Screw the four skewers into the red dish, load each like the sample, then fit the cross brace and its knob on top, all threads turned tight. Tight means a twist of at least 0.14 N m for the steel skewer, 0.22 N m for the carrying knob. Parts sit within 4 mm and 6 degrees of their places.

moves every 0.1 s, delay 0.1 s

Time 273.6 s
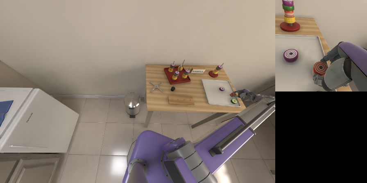C559 R715693359464590526558500581008t515535621i515582623m507536585r492531576l482532569e697645311

Rt501506498m500498496r500499496l502499496
Rm500498496r500499496l502499496
Rm500498496r500499496l501500496
Ri500495501m500499496r500499496l501500497
R500497499m500499496r500499496l501500498
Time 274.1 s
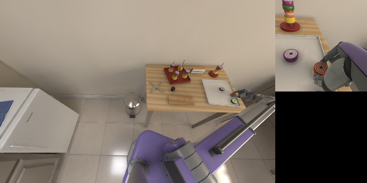C559 R715693359464590526558500581005t515537621i515582623m507533579r492530571l483531563e697645311

R500489499
R498479501t500505499i500494500m500500498r500500497
R488471508500499500500
R477469515500498500500
R466470523500496500500
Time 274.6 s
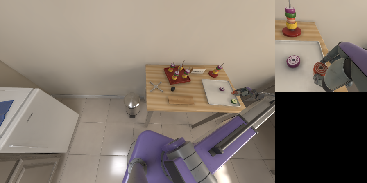C559 R711683362464590525557500582004t515537622i515581623m507533576r492530569l483531561e693637313

R460471528500495500500
R456475532500495500500
R455476532500495500500
R455478532500495500500
R455479532500494500500
